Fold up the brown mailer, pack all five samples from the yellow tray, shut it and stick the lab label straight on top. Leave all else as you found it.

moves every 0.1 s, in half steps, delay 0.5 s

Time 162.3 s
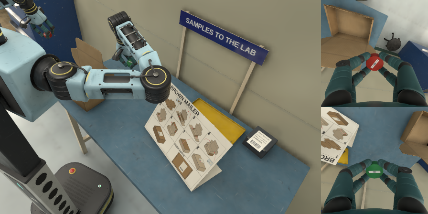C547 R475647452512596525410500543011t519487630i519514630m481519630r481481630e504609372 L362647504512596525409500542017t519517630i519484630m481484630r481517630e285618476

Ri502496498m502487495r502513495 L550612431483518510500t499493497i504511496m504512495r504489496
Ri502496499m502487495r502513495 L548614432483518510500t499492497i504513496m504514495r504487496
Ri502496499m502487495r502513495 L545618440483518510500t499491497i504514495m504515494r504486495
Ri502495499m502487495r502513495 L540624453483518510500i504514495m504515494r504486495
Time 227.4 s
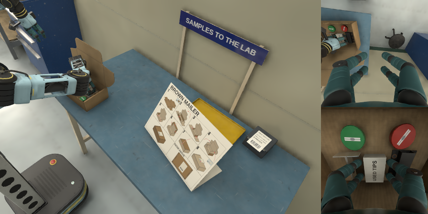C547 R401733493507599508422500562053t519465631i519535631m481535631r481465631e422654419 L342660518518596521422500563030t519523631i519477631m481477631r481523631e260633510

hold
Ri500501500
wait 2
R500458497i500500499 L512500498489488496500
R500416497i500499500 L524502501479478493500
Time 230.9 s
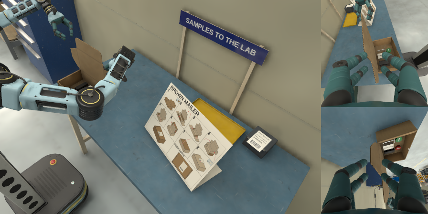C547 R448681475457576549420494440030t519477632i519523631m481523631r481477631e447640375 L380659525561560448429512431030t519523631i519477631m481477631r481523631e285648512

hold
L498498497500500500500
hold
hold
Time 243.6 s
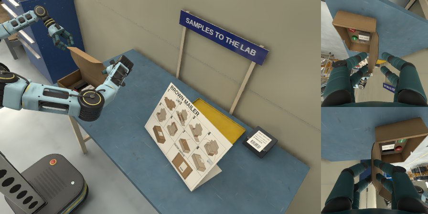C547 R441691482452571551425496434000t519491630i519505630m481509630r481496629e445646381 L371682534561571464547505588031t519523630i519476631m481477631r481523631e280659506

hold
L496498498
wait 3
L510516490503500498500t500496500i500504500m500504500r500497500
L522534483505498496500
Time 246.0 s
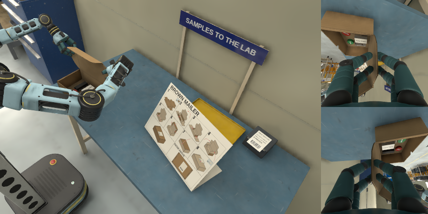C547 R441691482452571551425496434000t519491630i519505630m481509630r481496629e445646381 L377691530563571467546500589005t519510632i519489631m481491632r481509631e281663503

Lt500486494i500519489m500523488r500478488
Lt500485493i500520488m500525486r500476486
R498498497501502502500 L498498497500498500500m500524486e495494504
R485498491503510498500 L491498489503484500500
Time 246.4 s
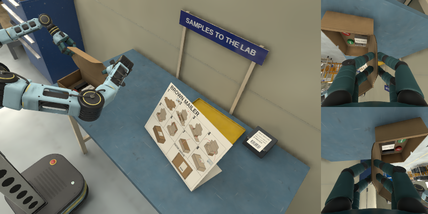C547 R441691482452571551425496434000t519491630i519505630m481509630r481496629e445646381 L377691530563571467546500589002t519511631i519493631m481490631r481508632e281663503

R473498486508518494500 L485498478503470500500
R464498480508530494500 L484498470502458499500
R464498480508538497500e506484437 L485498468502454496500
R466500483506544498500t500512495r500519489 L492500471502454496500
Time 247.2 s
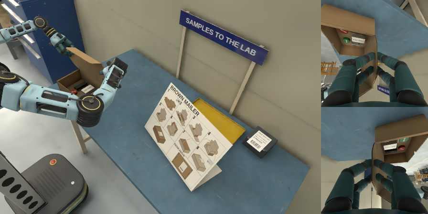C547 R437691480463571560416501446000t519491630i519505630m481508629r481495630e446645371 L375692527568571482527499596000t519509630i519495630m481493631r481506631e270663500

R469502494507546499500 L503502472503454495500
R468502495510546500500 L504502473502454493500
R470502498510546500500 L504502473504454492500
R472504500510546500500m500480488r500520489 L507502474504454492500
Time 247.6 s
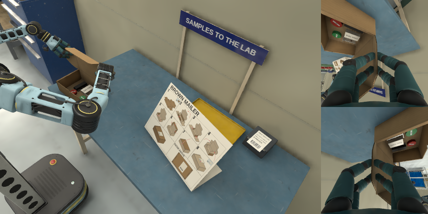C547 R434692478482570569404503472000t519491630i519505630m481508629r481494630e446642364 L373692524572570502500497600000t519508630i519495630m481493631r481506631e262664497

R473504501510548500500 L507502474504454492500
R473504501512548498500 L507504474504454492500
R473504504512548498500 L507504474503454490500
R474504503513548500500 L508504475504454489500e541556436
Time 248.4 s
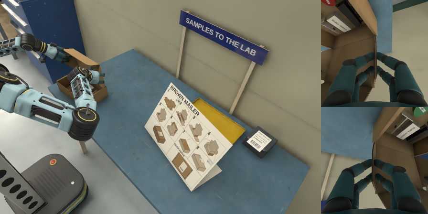C547 R427692476523564574404504527000t519491630i519505630m481507629r481494630e442652364 L374693517564564542448496585000t519508630i519495630m481494630r481507631e265676484

R477506503516546498500 L507508477506456485500
R475514491524532491500 L499514476515468480500
R475522482531518481500 L488522472526484474500
R473530473536506474500 L479530468534494473500t500487494i500518490r500475485
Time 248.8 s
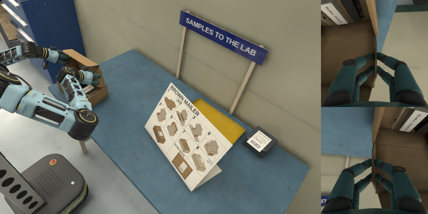C547 R424693476543559569414502552000t519491630i519505630m481507629r481494630e437662372 L375693514555559559427499569000t519508630i519495630m481494631r481507631e272685474

R474534470539502472500 L477534467539500472500
R475536472540500470500 L479538471539500472500
R479538473539500469500 L480540472539502472500
R480540475539500469500 L482544474539502472500
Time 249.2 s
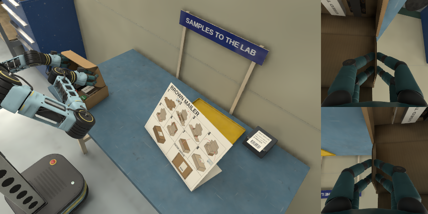C547 R421695476558549565427497568000t519491630i519505630m481508629r481494629e431670376 L375695511547549574415503552000t519508630i519495630m481493631r481507631e275688465

R480542478539500469500 L483546475539502472500
R482544481540500470500 L485548478538500470500
R485542484537498473500 L488546482536500471500
R488530489525498480500 L493532485527502479500
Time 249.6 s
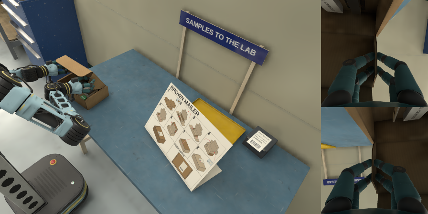C547 R417701471565524572427494568000t519491630i519505630m481508629r481494629e427674371 L371700506552523582415505553000t519508630i519495630m481493631r481506631e266687459

R492514493514498489500
hold
Rr500521488
R497496500
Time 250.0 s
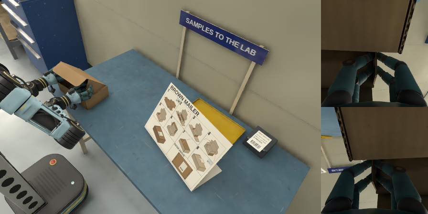C547 R415708468567496574426492567000t519491630i519505630m481508629r481494630e421679372 L369707503554496584416508554000t519508630i519495630m481493631r481506631e266687458

Lt500490496i500514493m500518491r500481490
Rm500481489r500523487 Lt500497499i500505498m500506497r500493497
Lt500501500i500499500m500499500r500501500
Lt500503500i500497500m500497500r500503500
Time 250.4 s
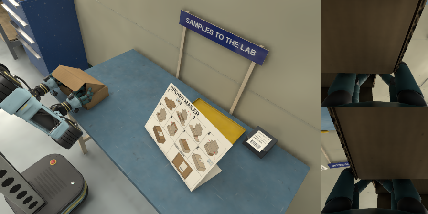C547 R414710467566488574425491565000t519491630i519505630m481508629r481494630e419680372 L369709502554488583417509555000t519508630i519495630m481493631r481507631e267688458

Lt500505500i500495500m500495500r500504500
Lt500506500i500492500m500492500r500507499
Lt500506500i500493501m500494500r500507499
Lt500504500r500505499
L495500497r500501500
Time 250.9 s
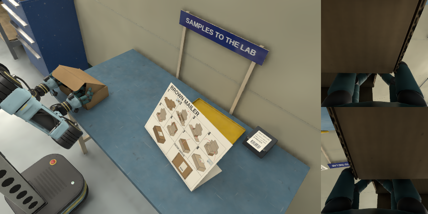C547 R414709467566488574425491565000t519491630i519505630m481508629r481494630e419680372 L369709502555488583417508556000t519510630i519494630m481492631r481509632e267688458

L481502477t500499500
L467506455501502502500t500497500i500499500
L456508438r500499500
L452508433504502502500t500497500
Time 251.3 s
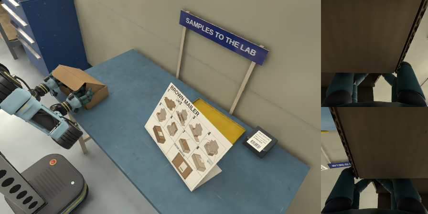C547 R414709467566489574425492565000t519491630i519505630m481508629r481495630e419680372 L369709502555488583417508556015t518518631i519486631m481485631r481516631e267688458

L451510432
L455508436504502502500
L468506454e487492523
Le509494562
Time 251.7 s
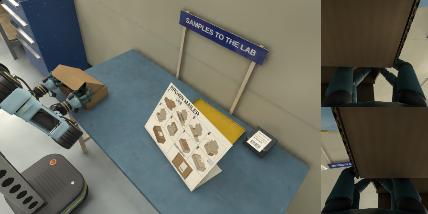C547 R414709467566489574425492565000t519491630i519505630m481508629r481495630e419680372 L365710498555488583417508556017t518518631i519485631m481485631r481516631e264687456

Le528494590
L498500501e539492594
Le546490594
Le553488589
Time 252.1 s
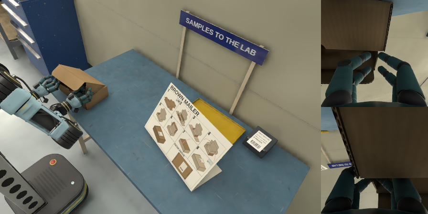C547 R414709467566489574425492565000t519491630i519505630m481508629r481495630e419680372 L358712486556488582418506557014t518515631i519485631m481485631r481516631e259685454

Rr500522485 L497500502t500504500i500496500m500496500r500504500e555484582
L470496524497496510500t500516500i500484500m500484500r500515500e520470573
L436492551496492521500t500520500i500480500m500480500r500520500e471450564
L420470573496486531500e436436558
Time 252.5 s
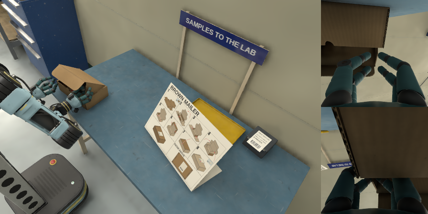C547 R414709467566489574425492565000t519491630i519505630m481508629r481495630e419680372 L356712484557488582418506557014t518515631i519485631m481485631r481516631e264684469

L425446583499482534500e433430551
L458418579506478533500
L493398572512474531500
L529388559516474530500
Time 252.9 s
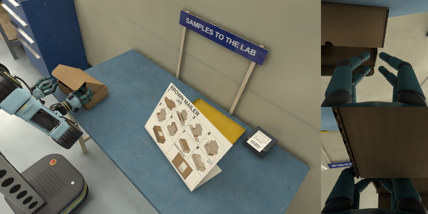C547 R414709467566489574425492565000t519491630i519505630m481508629r481495630e419680372 L354712486556490582418504557032t518525631i519476631m481476632r481523631e268679482

L552386546518476529500
L572396530513484533500e564514523
L588410517507492538500e581518522
L596434505498502540500e585516520
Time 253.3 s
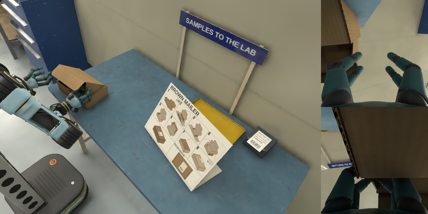C547 R414709467566489574425492565000t519491630i519505630m481508629r481495630e419680372 L343703500549500587413487548055t518536631i519465631m481465631r481536631e259669490

L596458498491510540500e581512515
L587482490484516538500
L577496485480520536500
L569504481476522534500
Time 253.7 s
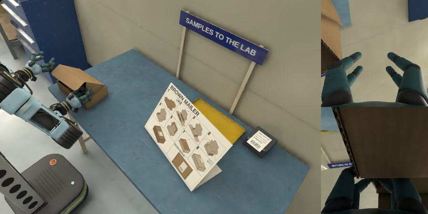C547 R414709467566489574425492565000t519491630i519505630m481508629r481495630e419680372 L352685508537501593413467535055t518536631i519464631m481464631r481536631e268670494

L559506478476524534500
L553504476478526533500
L546502474479528532500
L539500472479528532500
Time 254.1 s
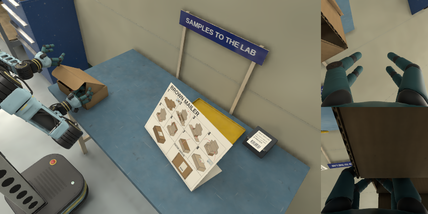C547 R414709467566489574425492565000t519491630i519505630m481508629r481495630e419680372 L368678508540515591424449541055t518536631i519464631m481464631r481536631e281672496

L532496472481528533500
L523492471483528534500
L517490473485528535500
L512488473487528536500
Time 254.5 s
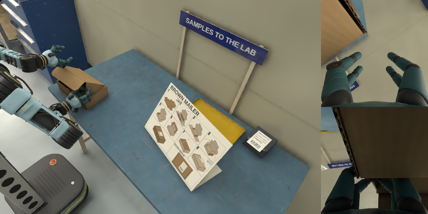C547 R414709467566489574425492565000t519491630i519505630m481508629r481495630e419680372 L378680504546535581442442558055t518536631i519464631m481464631r481536631e288672497

L509490475487528536500
L506490475487526536500
L504494476485526535500
L504500476483526536500
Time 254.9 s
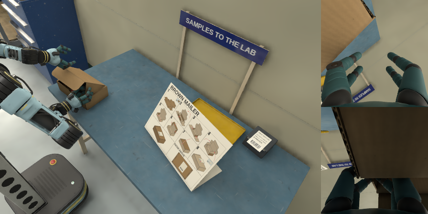C547 R414709467566489574425492565000t519491630i519505630m481508629r481495630e419680372 L384680499550553569465440572055t518536631i519464631m481464631r481536631e293669498

L506504475482526535500
L507510474481526533500
L509512470479526532500
L511516466478526533500
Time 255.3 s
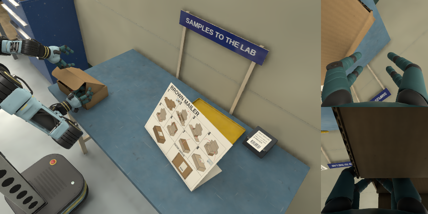C547 R414709467566489574425492565000t519491630i519505630m481508629r481495630e419680372 L386679495547568556490441580055t518536631i519464631m481464631r481536631e298667500

L513518462478526533500e543482499
L514520460479526532500e542472505
L514520460479528532500e542464508
Rt499511495i501483490r501523484 L514520460479528532500e543462506
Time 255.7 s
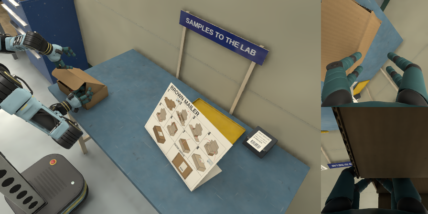C547 R414709467566489574425492565000t519491630i519505630m481508629r481495630e419680372 L387680491539582542514450585055t518536631i519464631m481464631r481536631e304665500

L514518460479528532500e545460505
L510512471485520522500e535470503
hold
hold
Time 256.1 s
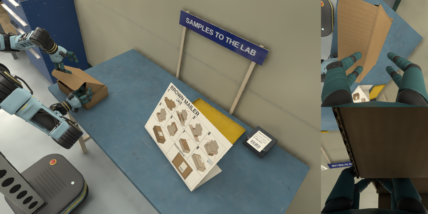C547 R414709467566489574425492565000t519491630i519505630m481508629r481495630e419680372 L389684484527593526536466587055t518536631i519464631m481464631r481536631e311661501

L498498497
L498498497500500500500
hold
L499500498
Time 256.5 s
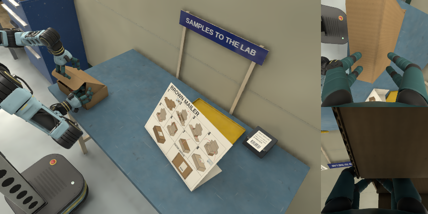C547 R414709467566489574425492565000t518492630i519505630m481509629r481495630e419680372 L391687478514598513553482583055t518536631i519464631m481464631r481536631e317656501

L505504491495506509500e514488499
L509508480489514519500e535472495
L511516478488516520500e533466499
Rt500509497i500485493m500482491r500519488 L507528487e517472505
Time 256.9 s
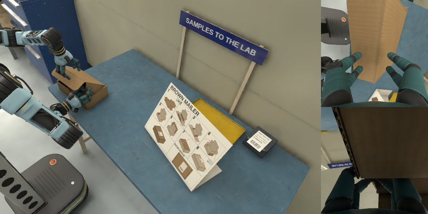C547 R414709467566489574425492565000t518492630i519505630m481509629r481495630e419680372 L391687478513598512553483583055t518536631i519464631m481464631r481536631e318655501

Rt500504499i500494498m500492497r500509496 L502536496e499490506
R496498498t500499500i500501500m500501500r500499500 L498540501e494502502
R483502482t500497500i500503500m500503500r500497500 L498530501
R467504462500500497500t500496500i500504500m500504500r500496500e496502488
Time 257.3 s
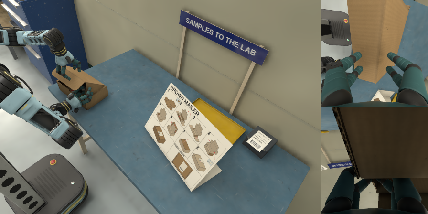C547 R414709467566489574425492565000t518492630i519505630m481509629r481495630e419680372 L392688476507599508558490581055t518536631i519464631m481464631r481536631e321652501

R455508444500498497500
R449508436499498496500m500500499
R448510434498498497500t500501499
R449510436498498497500t500500501i500504500m500500501r500496500 Lm500501500
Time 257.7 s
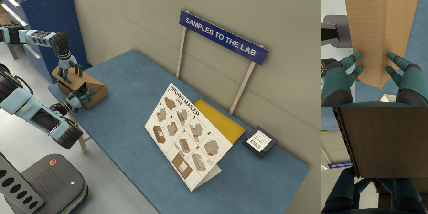C547 R414709467566489574425492565000t518490630i519507630m481510630r481493630e419680372 L393694475504600505561494579056t518536631i519464631m481464631r481536631e321651501

R475510440489496506500t500499500m500502501 Lr500499500
R512510447481496518500t500498501i500504501r500496501
R545508457472498525500m500502501r500497501
R558506467468500528500e557444452 Lt500500501
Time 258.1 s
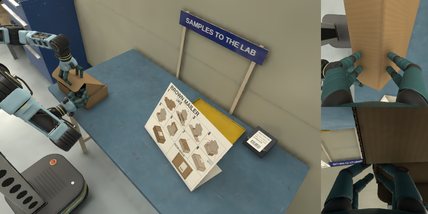C547 R406711458565488575424493565007t518487630i519510630m481512630r481490630e417681368 L393695475504600505561493579056t518536631i519464631m481463631r481536631e321651501

R563500480467500529500i500501500e557440462
R566494496467502529500e554438472 Lm500502499
R570488514468502531500
R569480529468502531500
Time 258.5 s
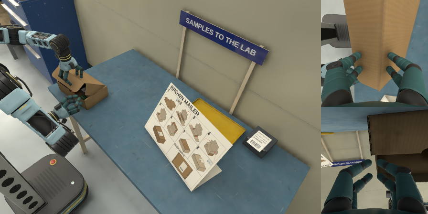C547 R404713448564497577423494563011t518486631i519513631m481514630r481487631e420678360 L393695475504600505561493579056t518536631i519464631m481463631r481536631e321651501

R567474546469500532500 L497502500m500500501
R562470558468496533500 Lt500500499
R558472569472492535500
R554474574473488537500 Lm500499500
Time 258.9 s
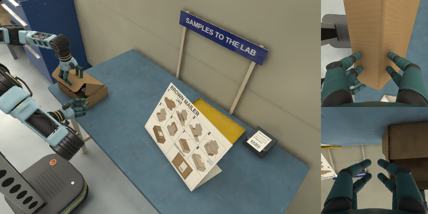C547 R415714445562523575424493565013t518486631i519515631m481515631r481485631e430667354 L393695475504600505561493579056t518536632i519464631m481464631r481536631e321651501

R552478579477486539500
R548484577480486539500
R543492573484484541500
R535500567485484542500
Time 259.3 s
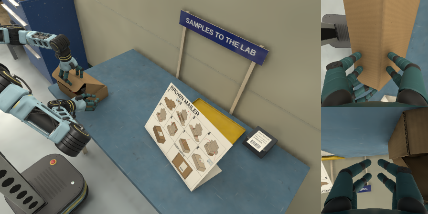C547 R426710453555548568425491566013t518486631i519515631m481515631r481485631e437659355 L393695475504600505561493579056t518536631i519464631m481464631r481536631e321651501

R527506563488482543500
R519510559490480542500e515478552
R513510558491480540500
R509510557491480540500 Lt501499501
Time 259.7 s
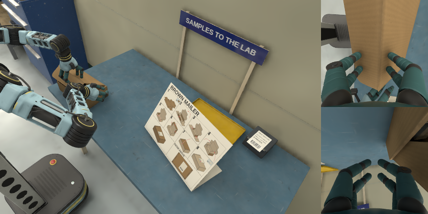C547 R435708466537567564423483562013t518486631i519515631m481515631r481485631e441653362 L393695475504600505561493579056t518536631i519464631m481464631r481536631e321651501

R506512559491482540500
R503516564490482542500
R494522569490484542500
R480528575491486543500 Lr500499501
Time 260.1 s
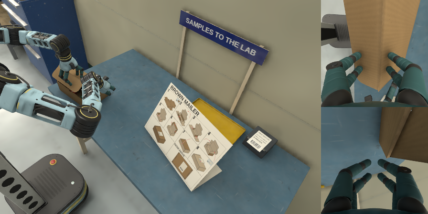C547 R440709477512578562423468555013t518486631i519515631m481515631r481485631e444649370 L393695475504600505561493579056t518536631i519464631m481464631r481536631e321652501

R459536576491488543500 Lt499500500
R440540576492488542500
R440534553494490531500
R455524520 Lt500500499
